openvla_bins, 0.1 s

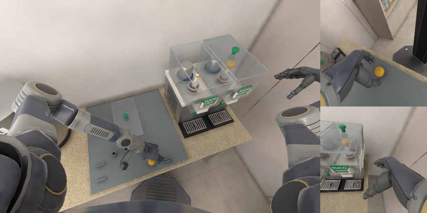R 546 -91 609, -50 46 74, 2 -84 54, 96, tips 15 -12 123, 21 106 124, 4 106 125, -13 107 122, -28 104 102. L -49 279 720, -4 58 81, -98 -18 8, 60, tips 15 -10 124, 24 -84 126, 7 -85 125, -10 -40 66, -21 -39 59. Base. Head 6 57. Camera 820, 0 -54 -84

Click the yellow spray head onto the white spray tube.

128 128 128 128 128 128 255 128 128 128 128 128 128 128 128 128 128 128 128 128 128 128 129 129 130 128 128 128 159 128 128 128 128 128 128 128 128 128 128 128 128 128 128 128 128 128 128 128 128
